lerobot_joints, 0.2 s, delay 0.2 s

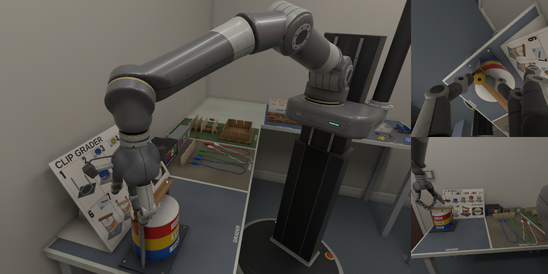R joints -2 65 -20 52 -2 77 64, 792 -87 203, 1 0 -100, -20 -98 0, 23, tips 0 -25 175, 30 105 172, 0 22 177, -30 95 176. Torso joints 869. Base. Camera 1002 323 601, -65 -64 -42, -72 69 5
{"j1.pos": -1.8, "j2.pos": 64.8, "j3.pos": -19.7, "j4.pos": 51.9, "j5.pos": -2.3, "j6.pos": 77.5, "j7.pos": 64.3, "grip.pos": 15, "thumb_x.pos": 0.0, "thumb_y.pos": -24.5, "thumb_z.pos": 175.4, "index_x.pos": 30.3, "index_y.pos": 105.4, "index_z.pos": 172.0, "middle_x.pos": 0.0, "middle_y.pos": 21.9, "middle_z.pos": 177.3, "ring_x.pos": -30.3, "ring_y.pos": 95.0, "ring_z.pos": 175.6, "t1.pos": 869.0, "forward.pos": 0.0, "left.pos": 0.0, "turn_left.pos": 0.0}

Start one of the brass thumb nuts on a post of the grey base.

{"j1.pos": -5.9, "j2.pos": 66.7, "j3.pos": -29.8, "j4.pos": 51.7, "j5.pos": 6.8, "j6.pos": 79.7, "j7.pos": 107.7, "grip.pos": 5, "thumb_x.pos": 0.0, "thumb_y.pos": -14.7, "thumb_z.pos": 171.4, "index_x.pos": 30.3, "index_y.pos": 109.0, "index_z.pos": 169.1, "middle_x.pos": 0.0, "middle_y.pos": 6.3, "middle_z.pos": 172.0, "ring_x.pos": -30.3, "ring_y.pos": 94.7, "ring_z.pos": 175.7, "t1.pos": 868.9, "forward.pos": 0.0, "left.pos": 0.0, "turn_left.pos": 0.0}
